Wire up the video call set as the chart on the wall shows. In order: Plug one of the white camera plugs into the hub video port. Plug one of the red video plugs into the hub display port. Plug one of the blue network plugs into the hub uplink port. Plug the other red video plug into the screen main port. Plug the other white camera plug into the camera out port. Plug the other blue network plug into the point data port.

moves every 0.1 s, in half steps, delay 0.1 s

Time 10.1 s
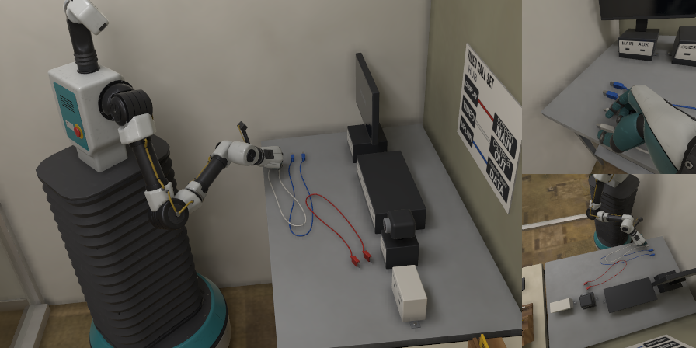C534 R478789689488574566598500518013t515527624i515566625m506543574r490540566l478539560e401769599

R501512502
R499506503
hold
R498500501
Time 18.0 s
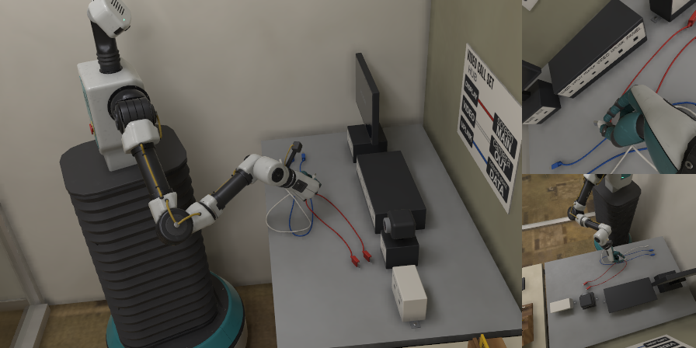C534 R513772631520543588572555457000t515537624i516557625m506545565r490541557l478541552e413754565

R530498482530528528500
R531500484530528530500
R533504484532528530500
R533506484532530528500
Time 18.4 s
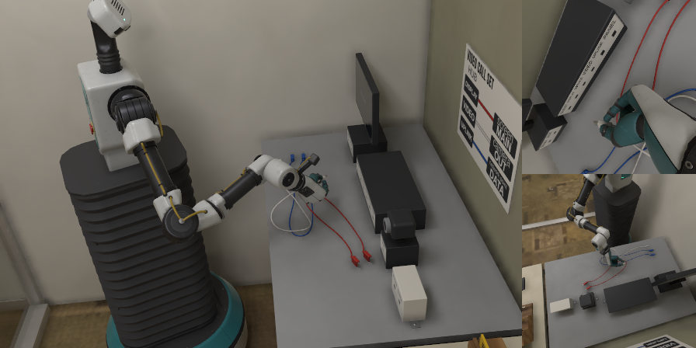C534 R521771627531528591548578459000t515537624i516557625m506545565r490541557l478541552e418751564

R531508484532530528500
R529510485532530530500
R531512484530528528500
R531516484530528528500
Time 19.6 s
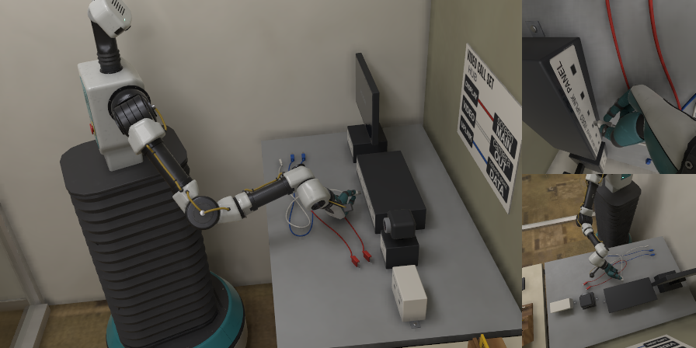C534 R544783620562507578496600495000t515537624i516557625m506545565r490541557l478541552e432754579

hold
hold
R498496501
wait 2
R498496501503500501500
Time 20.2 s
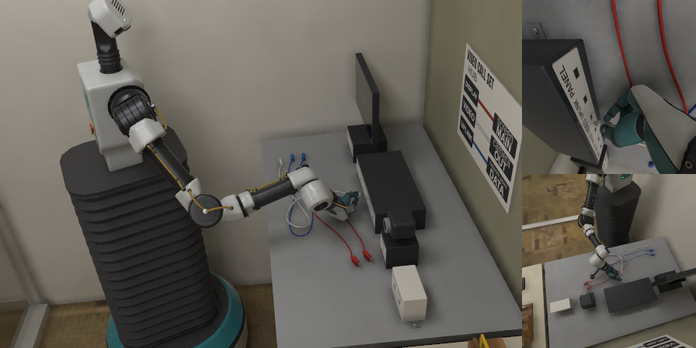C534 R545784620562507578495600494000t515537624i516557625m506545565r490541557l478541552e434754581

R497498497
R498500492503500503500
R497502490504498505500
R500500492504498505500
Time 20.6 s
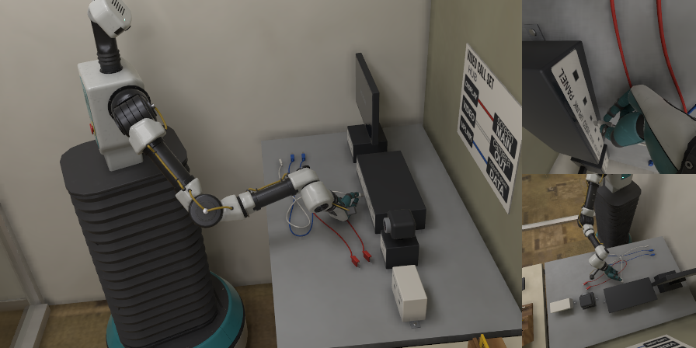C534 R545785619562507578494600496000t515537624i516557625m506545565r490541557l478541552e434754580

R498500494
R497498497501500502500
hold
hold
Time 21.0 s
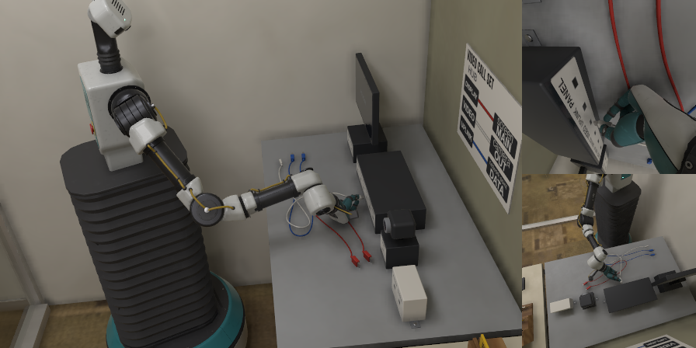C534 R545785618561507579491600498000t515537624i516557625m506545565r490541557l478541552e435753580

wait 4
R496494501
hold
Rt502505499i501494498r500501500
hold
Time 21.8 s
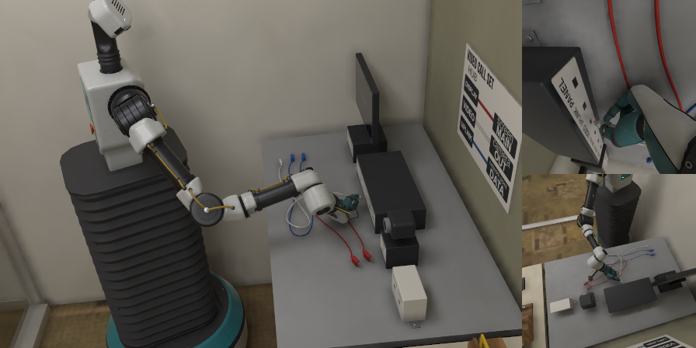C534 R545785617561507579491600498000t515537624i516557625m506545565r490541557l478541552e435752580

hold
R498498501
R500498500
R504496501498498501500
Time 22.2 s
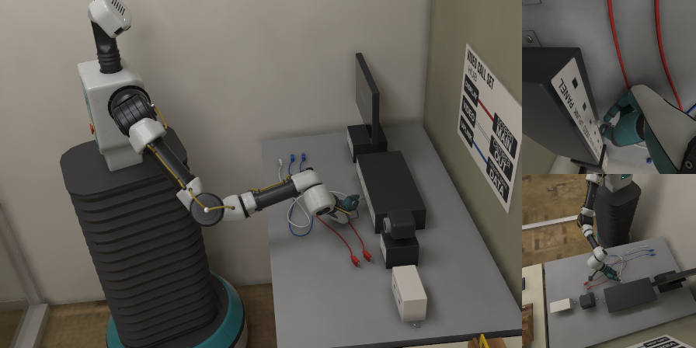C534 R545785617561507579491600498000t516537624i516557625m506545565r490542557l478541552e435752580

R505496503
R505496503497498499500
R504498501
R504496501498500501500
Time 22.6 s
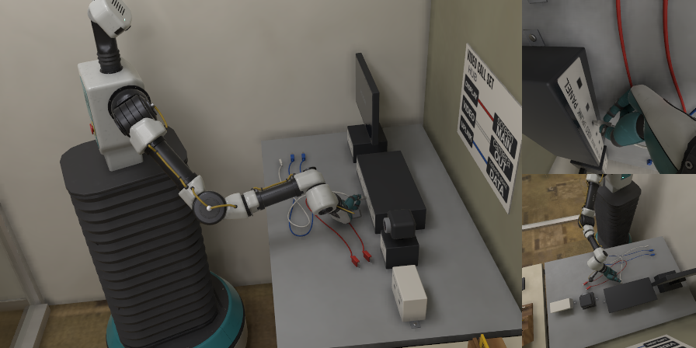C534 R547785617560508579491600496000t516537624i516557625m506545565r490542557l478541552e437752581

R503496501
hold
R501496502
hold
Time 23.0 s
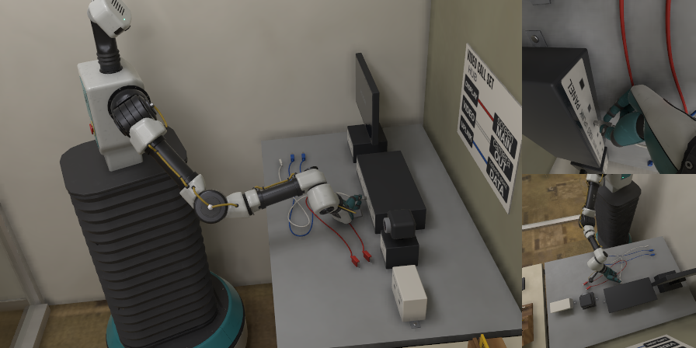C534 R547786617560509579491599496000t515537624i516557625m506545565r490542557l478541552e438752582

hold
R497494503
R494494502
R492496500
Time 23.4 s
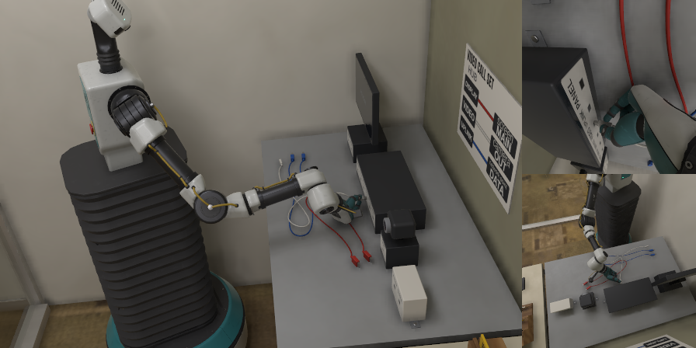C534 R547786617560509579491599496000t516537624i516557625m506545565r490542557l478541552e438752582

R487496500
R487496500
R489494499
hold
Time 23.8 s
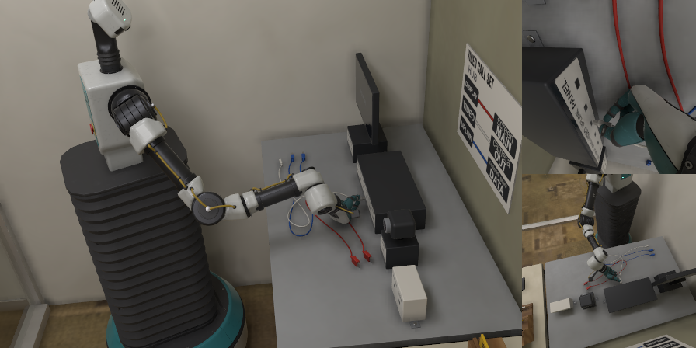C534 R545786617560509579491599496000t516537624i516557625m506545565r490542557l478541552e436752581

hold
hold
R499496503501500497500
R501498502501500496500t500506498
R501500504500500494500
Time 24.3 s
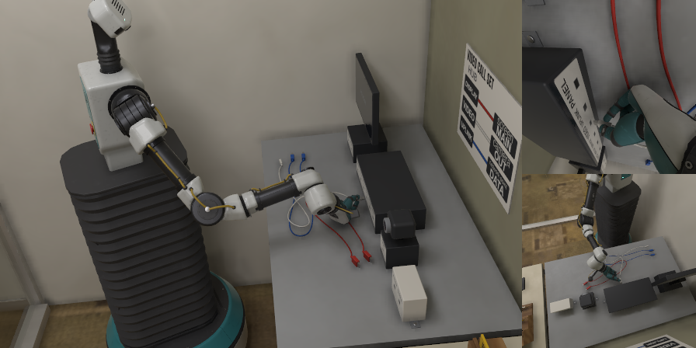C534 R545785617560508579491600496000t516537624i516557625m506545565r490542557l478541552e436752580

R503498503502498493500
R505498503502500493500
R505496503501500496500
R503496503
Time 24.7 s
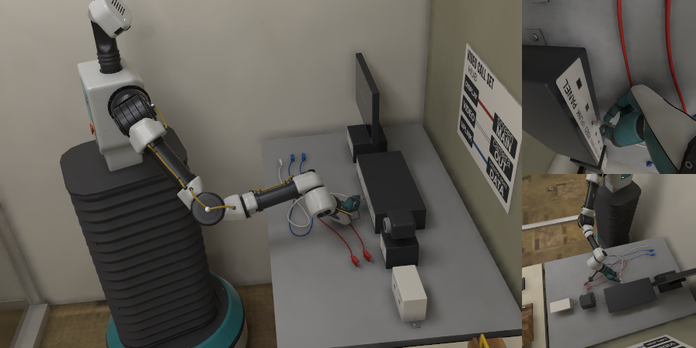C534 R547786617560505580496600497000t515537624i516557625m506545565r490542557l478541552e436753581

hold
R501496502
hold
hold
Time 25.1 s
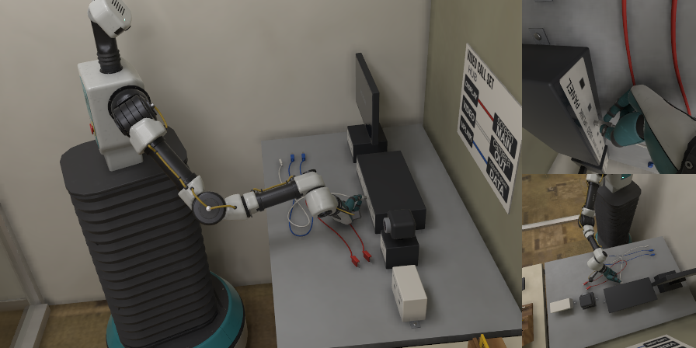C534 R547786618560505580496600497000t515537624i516557625m506545565r490542557l478541552e437752582

R499496503
hold
hold
R499494503t502509497i501492497
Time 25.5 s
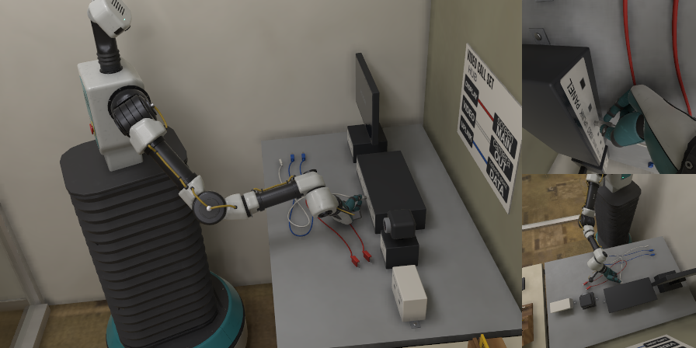C534 R548786618560505580496600497000t515537624i516557625m506545565r490542557l478541552e437752582

R501492502t503517494i503484493
R503492503t504526489i505475488
R505490503m500500499r500501499
R508488504l500501499
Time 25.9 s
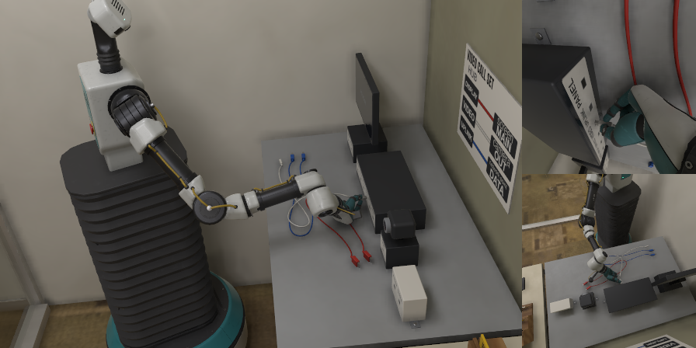C534 R548786618560505580496600497000t515538624i517556625m506545565r490542557l478541552e437752582

R509486503i505475488m500500498
R512486505
R514486506
R516486505
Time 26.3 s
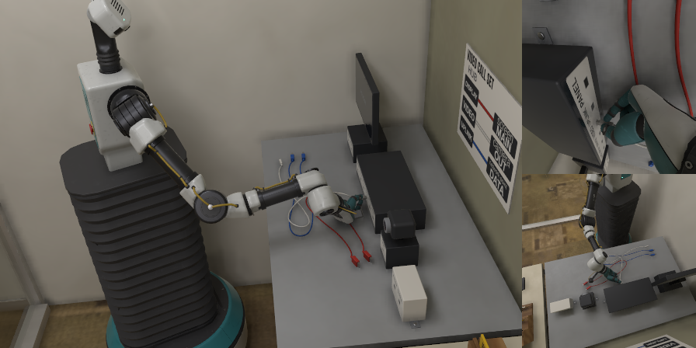C534 R548785618560505580495600497000t514539624i516557625m506545563r490543557l478542551e438752583

R519484507
R519486507t504524489r500500499
hold
R516486510
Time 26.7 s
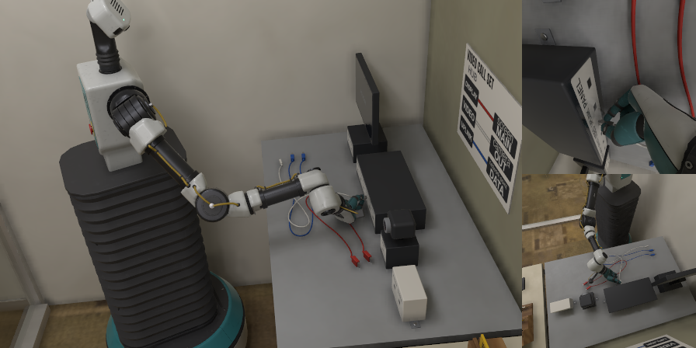C534 R549785617560506580495600497000t514540623i516558625m506545563r490543556l478542551e440751584

hold
hold
hold
R512484513
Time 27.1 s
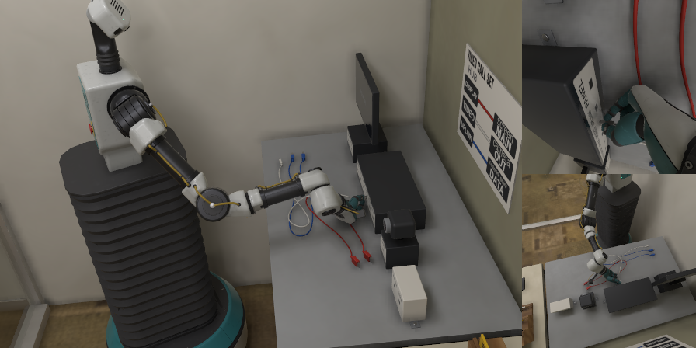C534 R550785617560506580495600497000t514541623i516559625m506545563r490543556l478542551e440751584

R513484515
R513484515
R514484517
R514484517
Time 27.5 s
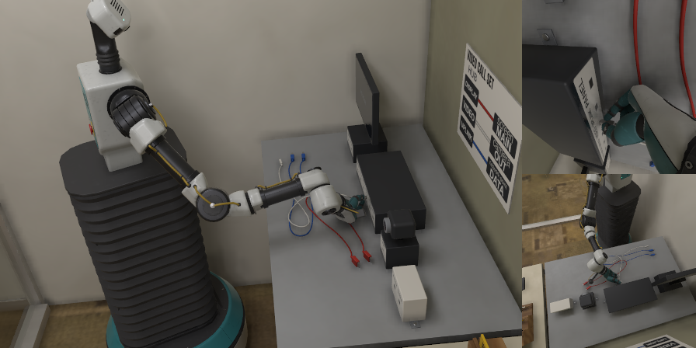C534 R550785617560506580495600496000t514542623i516559625m506545563r490543556l478542551e440751584

hold
hold
hold
R510486514
R507488510
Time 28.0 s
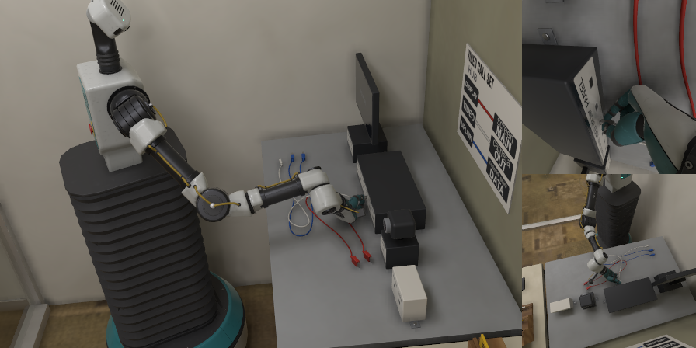C534 R550785617560506580495600496000t514542623i516559625m506545563r490543556l478542551e440751584

R504490507501500497500
R501492504
R499494503500500500500
R496496501
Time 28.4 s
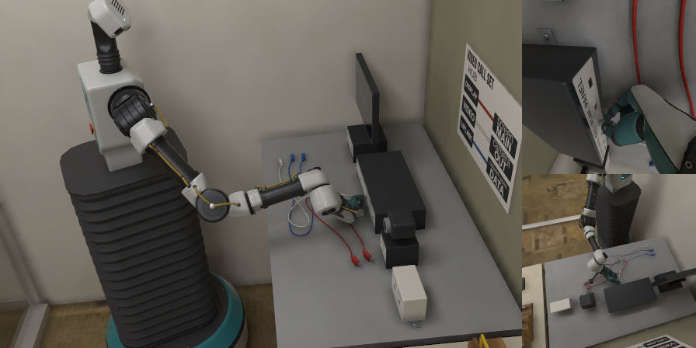C534 R549785617560506580495600496000t514541623i516559625m506545563r490543556l478542551e439751583

R494496500
hold
hold
Rt503524489i505474488
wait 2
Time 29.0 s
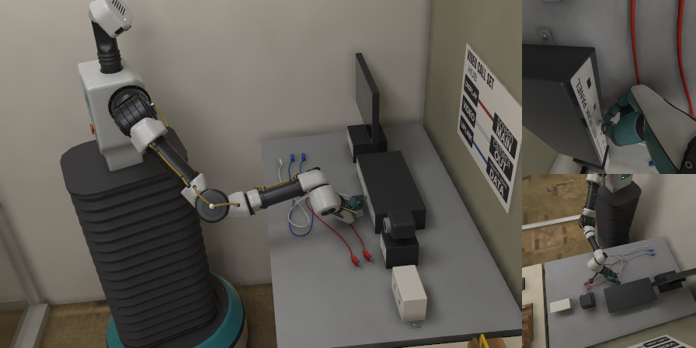C534 R549785617560506580495600497000t515541623i516559625m506545563r490543556l478542551e439751583

Rt501513495i502486495
Rt501500500i500499500
R493494498t500498500i500502500
Rt500496500i500504500
R496496499t500492500i500505499m500500502r500499502l500499501
Rt500492500i499504499m500497504r500497503l501498505
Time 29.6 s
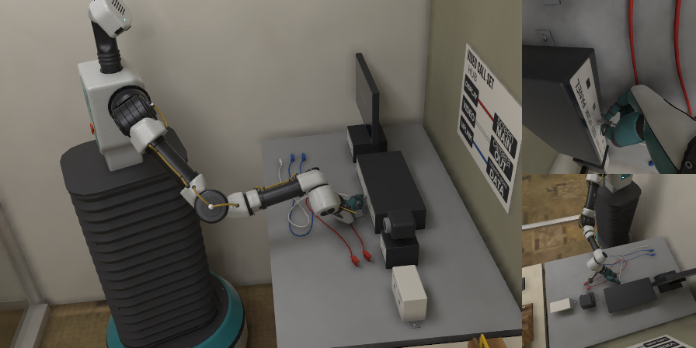C534 R549785617560506580495600496000t515538623i516562626m506545563r490543556l478542551e438751582

Rt500494501i499501500m500499507r500498506l500499503
Rm500500504r500499504l501498503
R496496499m500500503l501498503
R492494496i500499500m500500502r500500502
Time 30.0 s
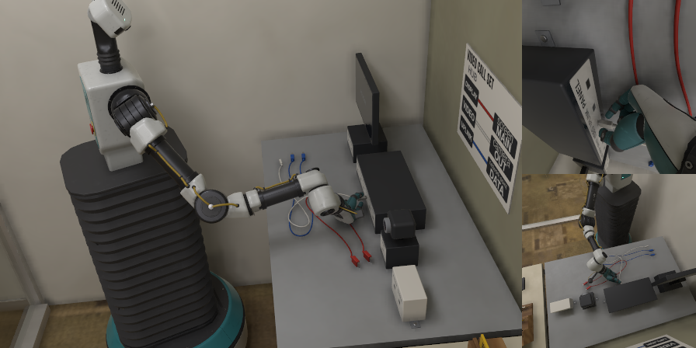C534 R549785617560506580495600496009t514530624i515565626m507543569r490540561l478540555e438751582

R488494489t501500500m500500502r500500502
R484492482m500500502r500500502l500500502
R479486479496500499500m500500502r500500502
R475480479492500500500m500500502r500500502
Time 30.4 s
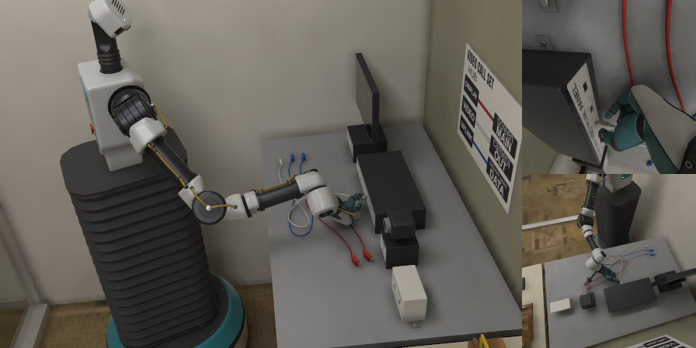C534 R547784614560506580495600496009t515530624i515565626m507543571r490540564l479538558e437751579

R470470478485500500500m500500502l500501501
R466458479479500498500
R464448484472500498500m499501501
R463442488468500497500m499501501
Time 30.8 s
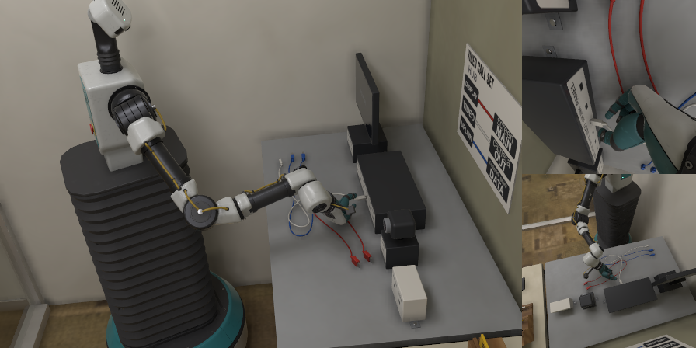C534 R541779609560514579495599486009t515530624i515565626m507542573r490540566l478539560e431748570

R467446494470500499500
R474458498475498499500
R484472501485498498500
R492486500494500500500
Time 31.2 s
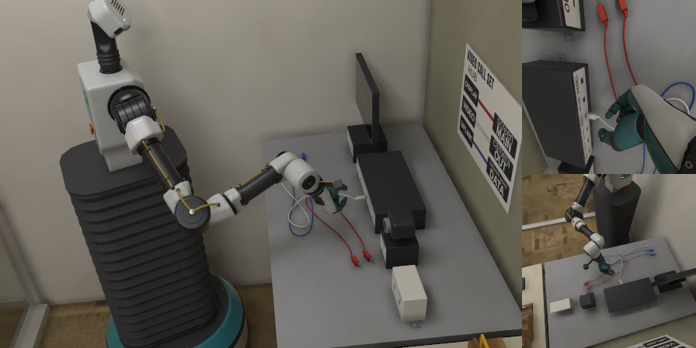C534 R535770607560530574496594465009t515530624i515565626m506543574r490540566l478539560e428744563

hold
hold
hold
hold
R504508505506500498500
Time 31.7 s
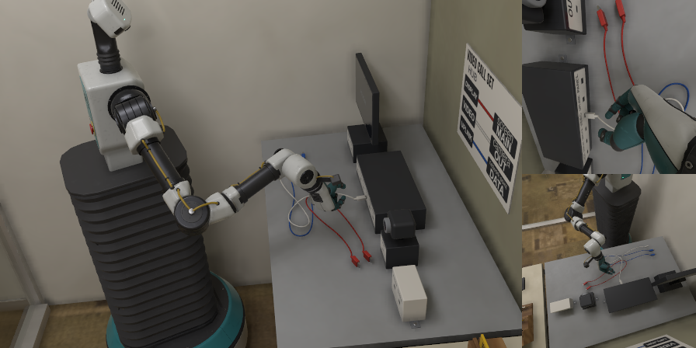C534 R534769607560532573496593463009t515530624i515565626m506543574r490540566l478539560e428743562

R509520508511502496500
R514534512521502493500
R520542517527502492500
R523548520527504494500
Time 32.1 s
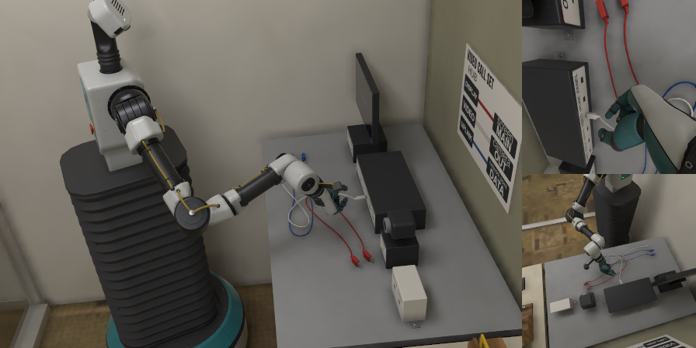C534 R536773608561524575498596471009t515530624i515565626m506543574r490540566l478539560e427746564

R525546521528504496500
R525538521524502497500
R524528522518500498500
R520518523513500500500
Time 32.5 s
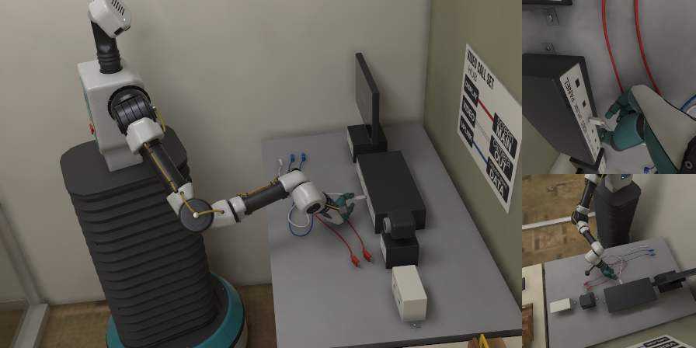C534 R542782613564507577501600490009t515530624i515565626m506543574r490540566l478539560e429752572

R517508522
R514502519503500501500
R510500518
R509498514m500500501
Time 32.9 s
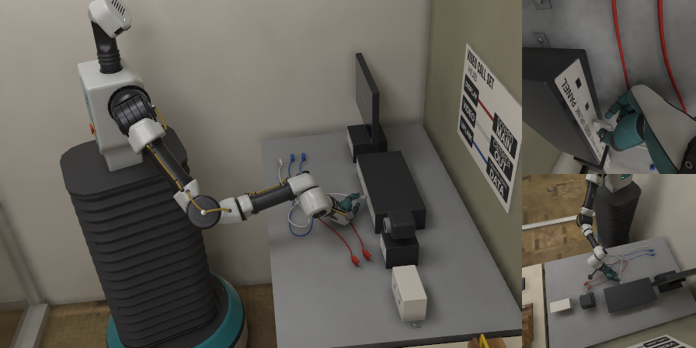C534 R546785617563502577500600497009t515530624i515565626m506543574r490540566l478539560e433754579

R505498511
hold
Rm500501501
hold
